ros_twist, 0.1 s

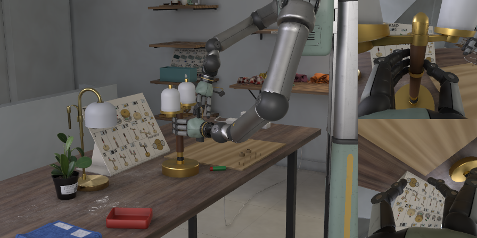R 478 -330 185, 28 11 -95, -35 94 1, 44, tips 0 -32 145, 23 103 129, 0 30 147, -23 101 130. L 509 -44 201, 74 -67 -2, -67 -74 0, 22, tips 0 19 143, 23 -21 147, 0 -21 146, -23 -23 147. Base. Camera 194 1964 653, 15 -97 -21, -99 -15 -2

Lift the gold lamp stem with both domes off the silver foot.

right_twist: {linear: {x: 0.000, y: 0.000, z: 0.000}, angular: {x: 0.00, y: 0.00, z: 0.00}}
right_gripper: {position: 0.043}
right_thumb: {thumb_x: 0.000, thumb_y: 0.000, thumb_z: 0.000}
right_index: {index_x: 0.000, index_y: 0.000, index_z: 0.000}
right_middle: {middle_x: 0.000, middle_y: 0.000, middle_z: 0.000}
right_ring: {ring_x: 0.000, ring_y: 0.000, ring_z: 0.000}
left_twist: {linear: {x: -0.005, y: -0.008, z: 0.001}, angular: {x: 0.01, y: 0.00, z: 0.87}}
left_gripper: {position: 0.008}
left_thumb: {thumb_x: 0.000, thumb_y: 0.000, thumb_z: 0.000}
left_index: {index_x: 0.000, index_y: 0.000, index_z: 0.000}
left_middle: {middle_x: 0.000, middle_y: 0.000, middle_z: 0.000}
left_ring: {ring_x: 0.000, ring_y: 0.000, ring_z: 0.000}
cmd_vel: {linear: {x: 0.000, y: 0.000}, angular: {z: 0.00}}
